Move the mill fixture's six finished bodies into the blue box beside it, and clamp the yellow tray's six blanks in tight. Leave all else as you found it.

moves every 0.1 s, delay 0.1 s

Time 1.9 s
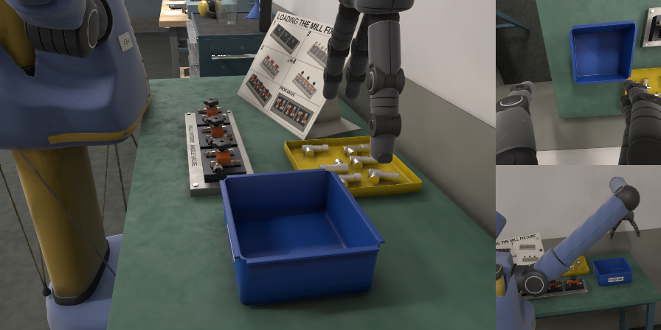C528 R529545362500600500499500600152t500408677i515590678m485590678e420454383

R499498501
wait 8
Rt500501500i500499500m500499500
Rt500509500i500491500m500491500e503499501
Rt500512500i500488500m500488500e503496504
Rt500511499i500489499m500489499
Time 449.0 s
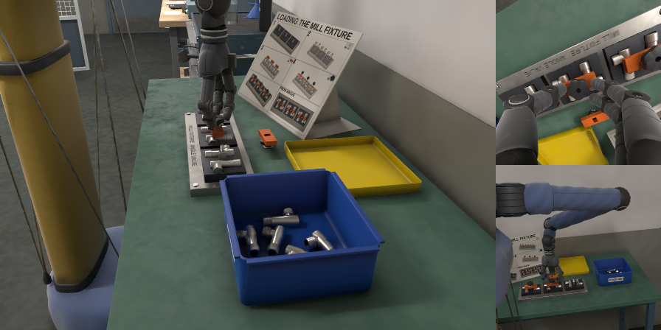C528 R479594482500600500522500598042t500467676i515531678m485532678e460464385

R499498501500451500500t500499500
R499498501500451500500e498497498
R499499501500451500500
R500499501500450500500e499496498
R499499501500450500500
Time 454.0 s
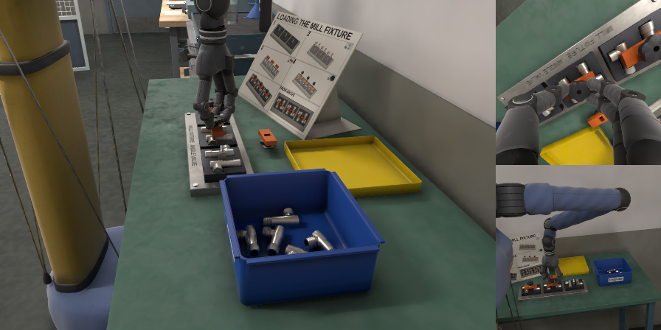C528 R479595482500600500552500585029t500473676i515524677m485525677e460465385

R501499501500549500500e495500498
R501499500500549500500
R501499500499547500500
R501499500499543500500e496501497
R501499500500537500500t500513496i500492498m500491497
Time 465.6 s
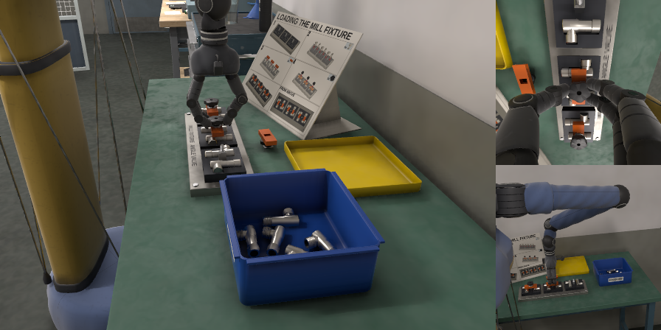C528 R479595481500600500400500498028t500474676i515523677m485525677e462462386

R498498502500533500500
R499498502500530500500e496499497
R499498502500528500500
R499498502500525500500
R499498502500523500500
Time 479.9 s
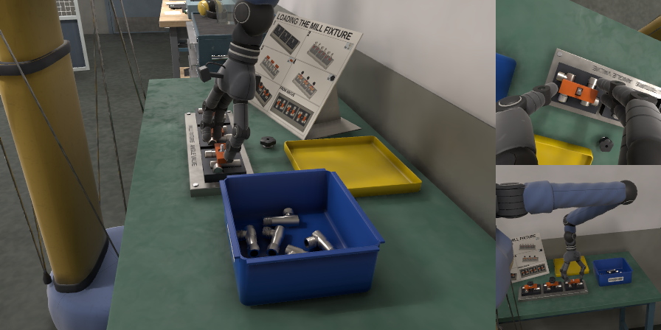C528 R484594448476597494456495589068t500454677i515539678m485551678e452454379

R513492522501458497500t500505500i500497500m500488500e527497514
R515495525502452496500t500501500i500499500m500494500e527496515
R515495525503451496500t500505499i500496499e521496513
R514495525504452497500t500502500i500499500m500497500
R514495524504452498500t500504500i500498500
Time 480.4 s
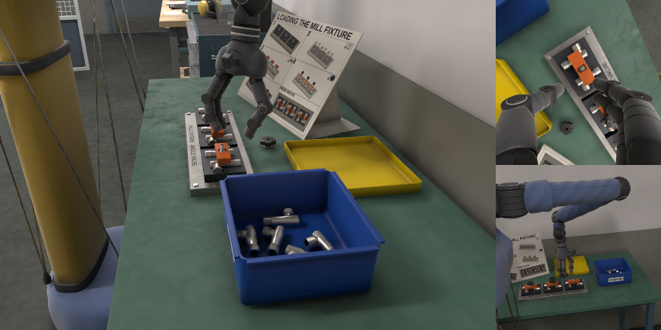C528 R492590458490598484407496536050t500463677i515533678m485538678e464452386

R514499524505452499500t500507498i500495499m500493498
R515503523505453500500t500499500i500501500m500498500e504501503
R515508522505455500500e504501503
R515511522505455500500t500496501
R514512522504455501500
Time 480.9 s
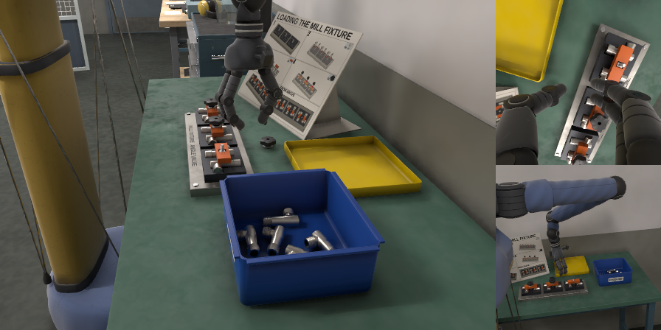C528 R500591470503599489412497452044t500466676i515532677m485534678e470452390

R515512522504454502500e509504507
R515513523504455503500
R515512522503457503500
R511510518502464503500
R508506513502474502500
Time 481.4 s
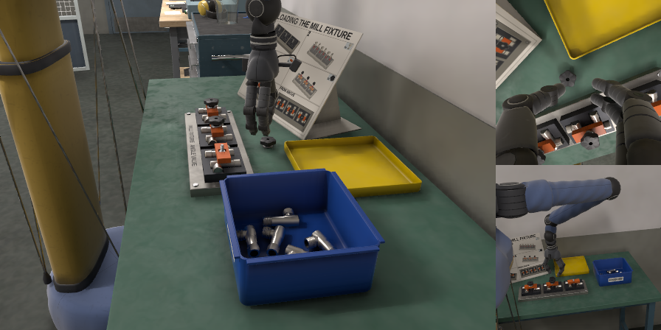C528 R509598482502600498475499403046t500465676i515533678m485534678e478455397

R504503508501484501500
R502501504501491500500e503498503
R500500503500496500500e502499501
R500499502e499501498
R499499502500500500500e498500497
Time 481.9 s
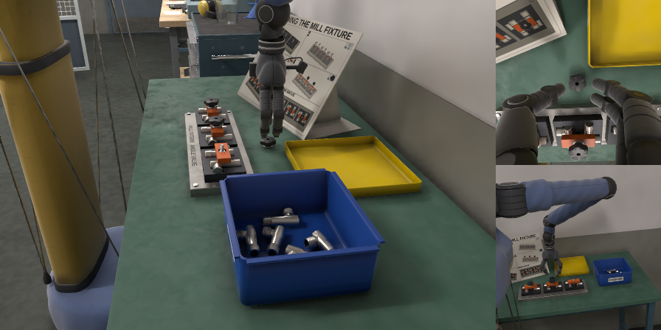C528 R512601485500600500504500400046t500465676i515533678m485534678e483455400

hold
hold
hold
R499500501
R499507501
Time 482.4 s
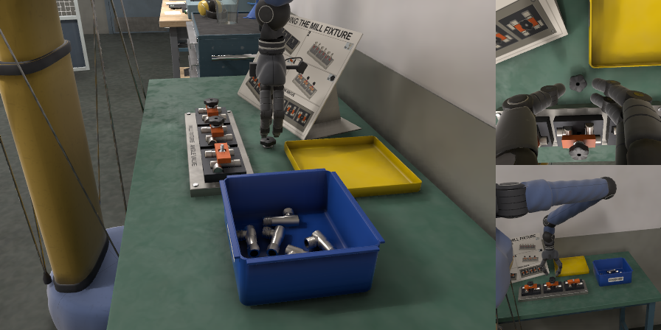C528 R512601486500600500504500400046t500465676i515533678m485534678e483455400

R499514502500501500500
R499517502
R499517502
R499512501
R499506501t500504500i500497500m500496500
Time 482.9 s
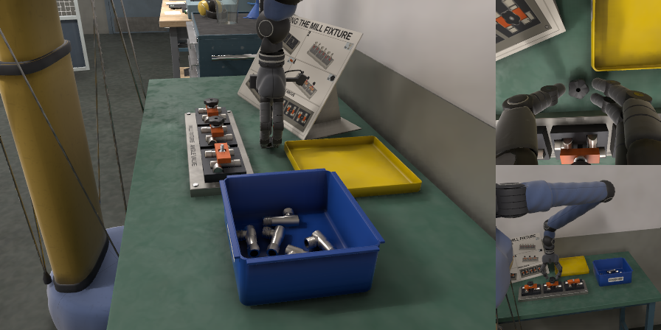C528 R512609486500600500503500400046t500465676i515533678m485534678e484459402

Rt500511500i500489500m500488500
Rt500511500i500489500m500488500
Rt500502500i500499500m500498500
R499499501t500508497i500496498m500494497
Rt500515494i500490496m500489495
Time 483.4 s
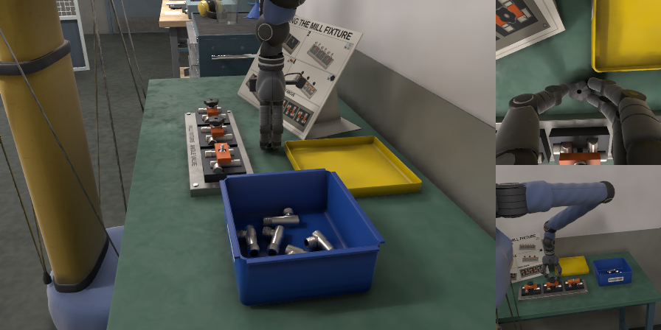C528 R512610486500600500503500400033t500472677i515527678m485527679e484461402

Rt500518493i500487496m500486495
hold
Rt500517494i500487497m500485496
R499497501
R499490501i500487496
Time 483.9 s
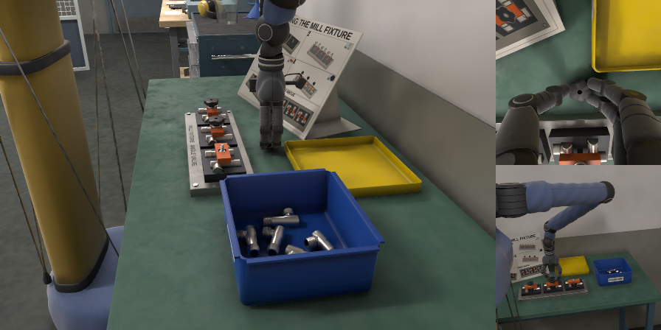C528 R512610486500600500503500400029t500474676i515525677m485526678e484461402

R498483500
R493478493500497500500
R487475485500494500500
R481473476500490500500e472480475
R476472470500488500500e459487468
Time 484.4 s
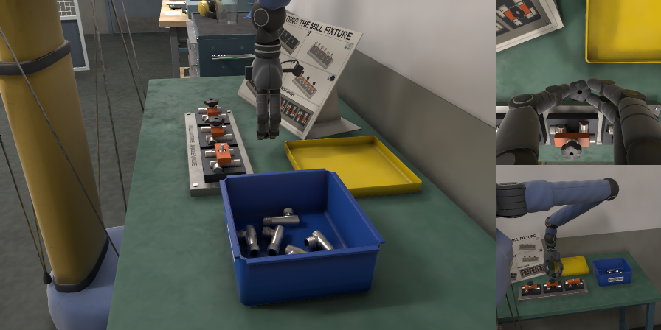C528 R508601481500600500509500400029t500474676i515525677m485526678e479456397

R474473466500487500500e447496463
R473476463499486500500e446495465
R472483462499485500500e447492469
R472490463500485501500e447494473
R472496465500486501500e449496477
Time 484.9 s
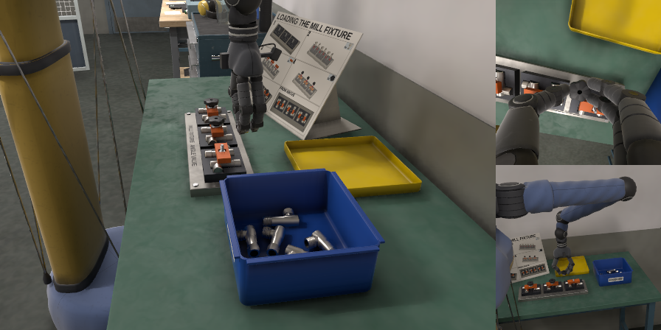C528 R494589462501600500535500406029t500474676i515525677m485526678e454450380

R476499469499487500500
R482499477499491500500
R488498486500494500500
R494498493
R496499496499498500500
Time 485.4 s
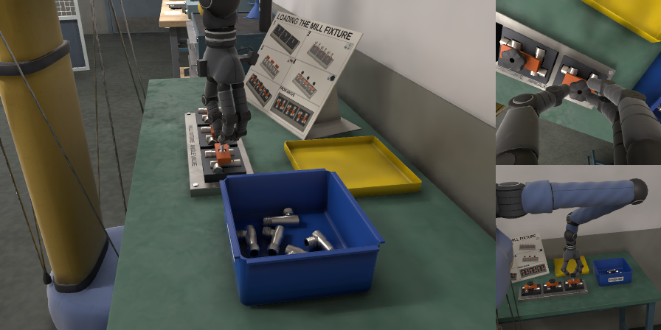C528 R485589449501600500551500414029t500474676i515525677m485526678e433449371

hold
hold
R499498501
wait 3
R499499502
R499501503
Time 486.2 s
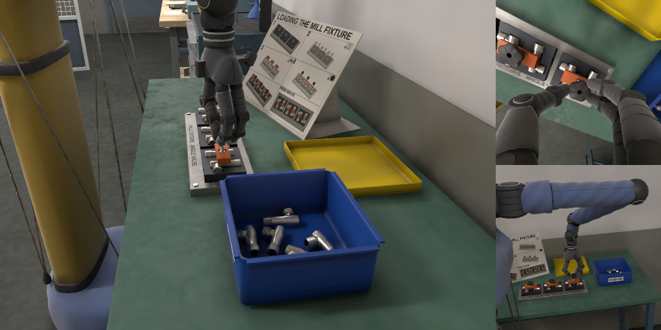C528 R484589448500600500552499414029t500474676i515525677m485526678e432449371

R499503503
R499504502
R499504502
R499504502
R499504501501500500500
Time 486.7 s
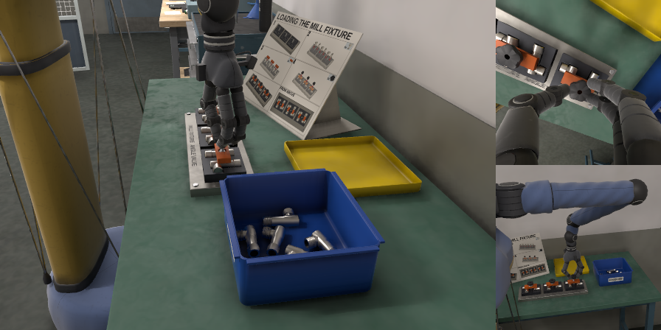C528 R484591449500600500552499414029t500474676i515525677m485526678e433450371

R498503501
R498503501500500500500
R499503501
R499502501
R499498501
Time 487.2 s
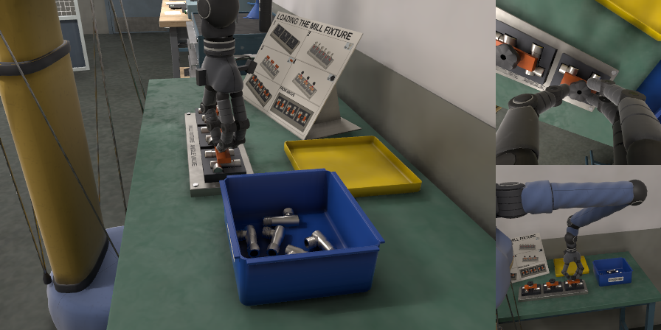C528 R484593449500600500552500414028t500474676i515524677m485526678e434451372

hold
hold
hold
R499499501
hold
R499499501500504500500
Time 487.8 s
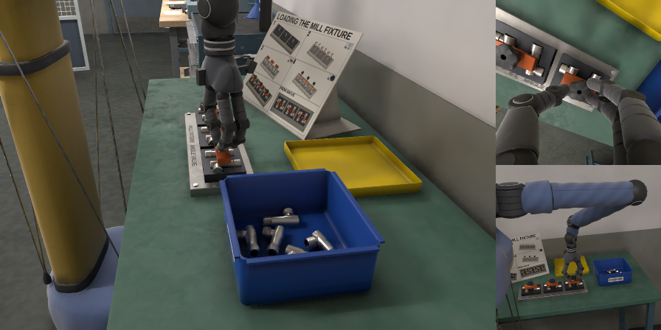C528 R484593449500600500552500414029t500474676i515524677m485525678e434451372

R499499501500512500500
R499499501500523500500
R499499501500533500500
R499499501500541500500
R498499501500546500500e497500499
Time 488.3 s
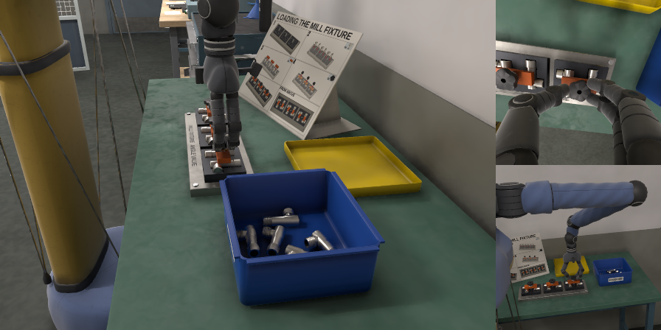C528 R484593449500600500516500401028t500474676i515524677m485525678e433451371

R498499501500549500500
R498499501500549501500
R498499501500549501500
R498499502500549500500e497499498
R497499502500549500500
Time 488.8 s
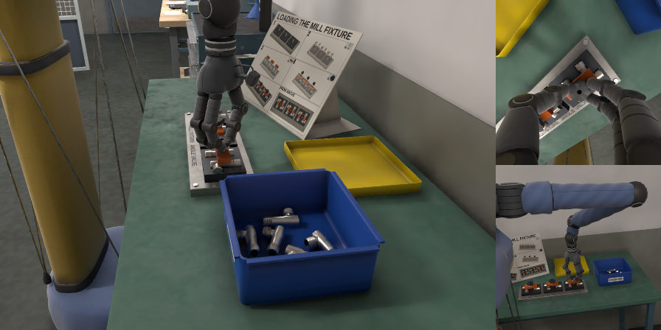C528 R485593449500600500433500426028t500474676i515524677m485525678e433452371

R497499502500549500500
R497499503500549500500
R497499503500549500500e497501499
R497499503500549501500
R498499503501549501500
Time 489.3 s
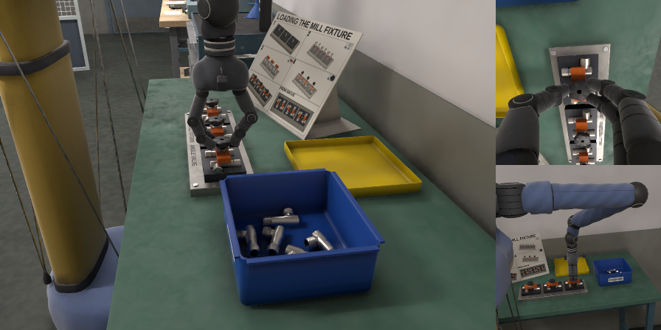C528 R484593448501600500400501506028t500473676i515524677m485525678e432453371

R498499504501550500500
R498499504500550500500e500499500
R498499504500549501500e500501500
R499499504500549501500e499501499
R499499504500549500500e497502499
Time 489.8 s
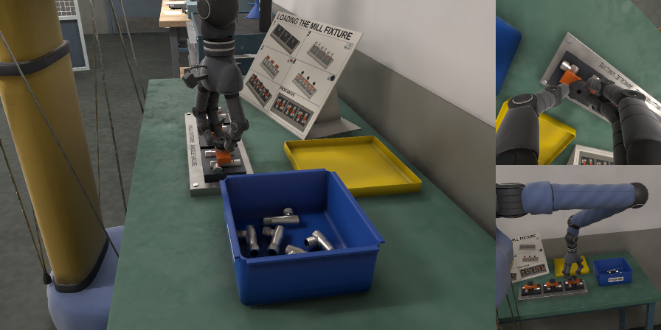C528 R484593448500600500443500582028t500473676i515523677m485524677e431453371

R499499504500549500500e498500499
R500499504501549500500
R500499504501549500500
R500499503500549500500
R500499503500549500500
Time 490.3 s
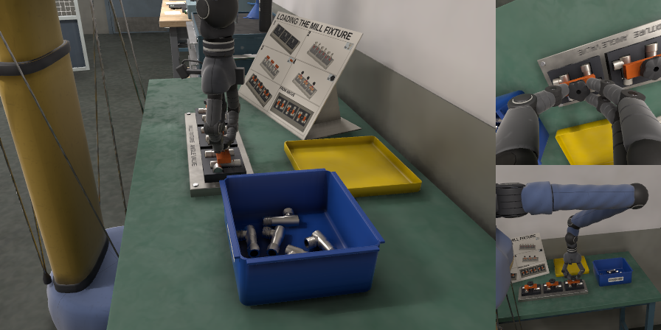C528 R484594448500600500529500596028t500473676i515523677m485524677e431454371

R500499503500549500500e499500500
R500499503501549500500
R501499503501549500500
R500499502500549500500
R500499502500549500500i500490497m500488496e499499500
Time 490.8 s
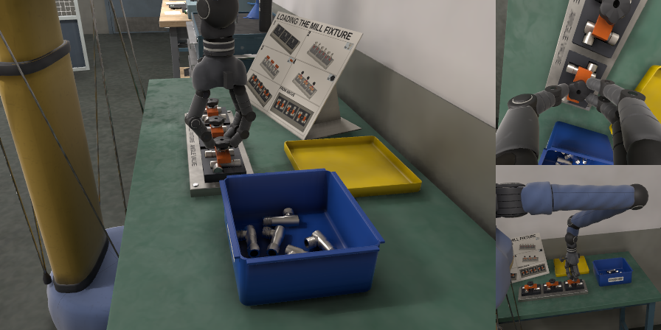C528 R484594449500600500593500536028t500473676i515523677m485524677e430455371

R500499502500549500500
R500499502500546500500
R500499502500541500500t500517495i500491498m500490497
R500499501500531500500t500507498i500496499m500495499
R500499501500520500500t500499500i500500499m500499500
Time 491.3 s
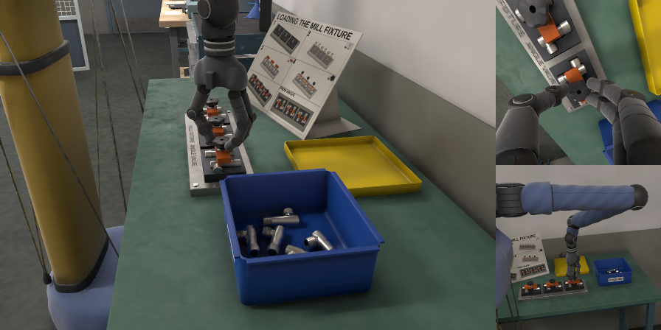C528 R484594449500600500590500457029t500473676i515524677m485525678e431455371

R500499500500507500500t500498500i500501500m500501500
R500499500500495500500t500497500i500503500m500503500
R499499500500480499500t500497500i500504500m500504500
R499499500500467499500t500497500e497497499
R498498500500459500500
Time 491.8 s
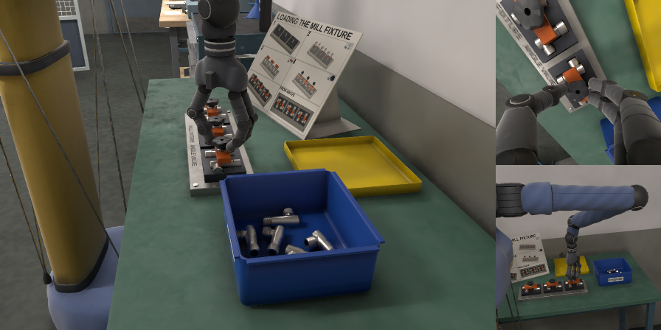C528 R484594448500600500593500464037t500468676i515527677m485528678e430456371

R499498501500454500500t500499500i500503500m500502500
R499499501500452500500i500503501m500502500
R499499501500452500500m500502500e499498499
R499498501500452499500i500502501m500502500
R499498501500452499500
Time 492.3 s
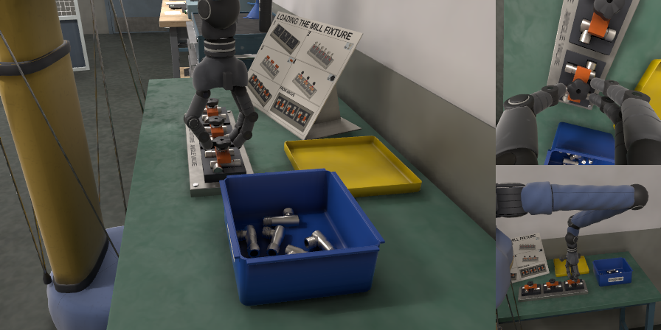C528 R484594448500600500589500546042t500467676i515531678m485531678e430455371

R499498501500452500500e500498500
R499498502500451500500
R500499502500451499500
R499499501500452499500e499497500
R499498501500452500500
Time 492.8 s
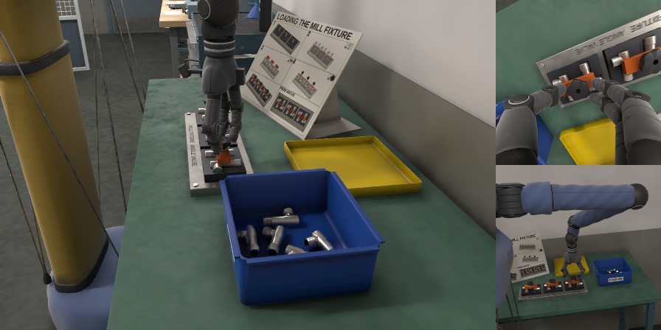C528 R484594448500600500520500598043t500467676i515532678m485532678e430454371

R499498501500452500500
R499499501500452499500
R499499501500452499500
R499498501500452500500e501497500
R499499501500452500500
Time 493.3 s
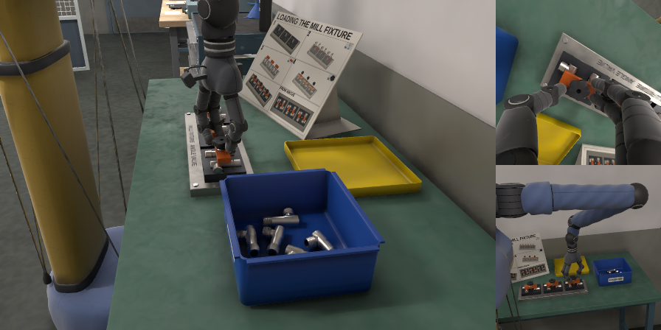C528 R484594448500600501436500577043t500467676i515532678m485532678e431454371

R500498501500452499500
R498499501500452499500
R498499501500452499500e499497500
R499499501500452499500
R500498501500452499500
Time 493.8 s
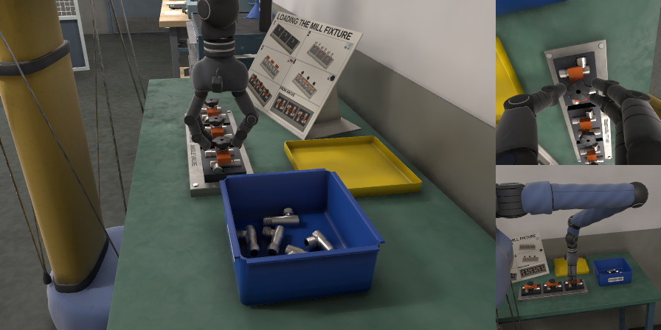C528 R484594448500600500400500500043t500467676i515532678m485532678e431453371

R499498501500451500500
R499498501499451500500
R499499502500452499500e500497500
R499499502500452499500
R499498501500454499500
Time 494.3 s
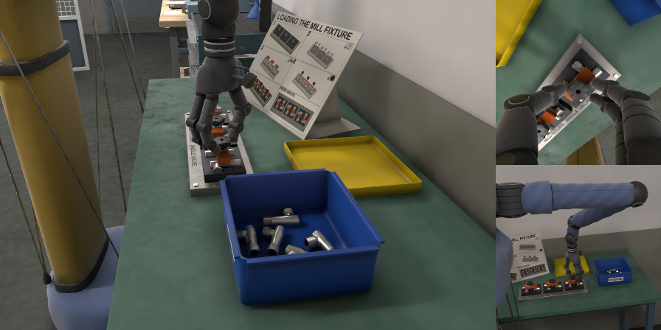C528 R484594448500600500437500422043t500467676i515532678m485532678e432452371

R499498501500459500500
R499498501500467500500t500508500i500491500m500492500
R499499501500477500500t500502500i500498500m500499500
R499499501500487500500t500508498i500493498m500494498e499497499
R498499501500495500500t500513496i500491497m500490497
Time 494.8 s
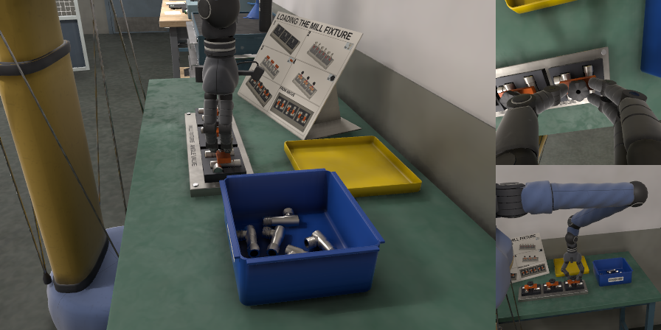C528 R484594448500600500493500400036t500470677i515527678m485529678e432452371

Rt500519494i500487496m500486496
Rt500517494m500489497
Rt500519493i500488496m500488497
R499498500500505500500
R499498500500513500500
R499498500500523500500i500488497
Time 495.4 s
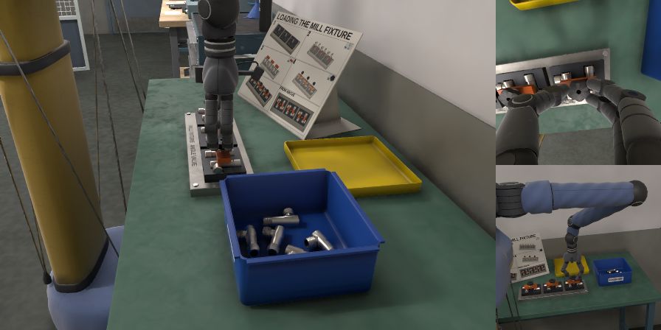C528 R484594449500600500493500400029t500473676i515523677m485524677e433451371

R499498500499533500500
R498498501499542500500
R498499501500548500500e496501499
R498499501500550500500
R498498501500551500500
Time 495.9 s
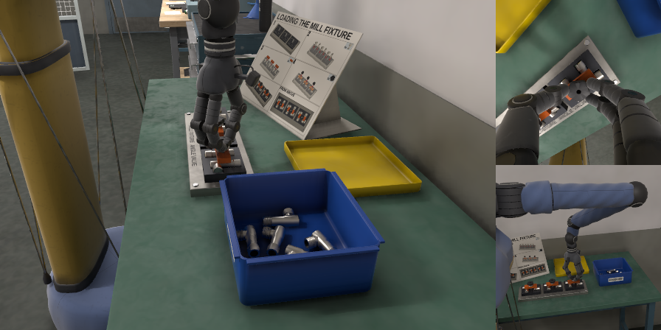C528 R484594448500600500436500423028t500473676i515523677m485524677e432452371

R498498501500551500500e496501499
R498499501500550500500
R499499501500550501500
R499498502500550501500e497501498
R499498502500550500500
